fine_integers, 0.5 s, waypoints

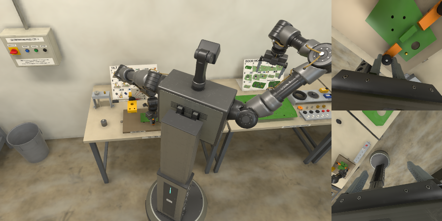R 409 -285 652, 0 0 -100, 0 -100 0, 110. L 216 363 68, 0 0 -100, 92 -40 0, 27. Base. Camera -748 -230 1341, 63 32 -71, 47 -88 3
40921,-28481,65162,-31398,4,-10,11000,21587,36335,6770,26249,17259,15,2701,0,0,0

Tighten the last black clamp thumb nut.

40933,-28485,65157,-31397,5,-9,11000,21669,36332,6848,20976,23390,15,4201,2,0,1
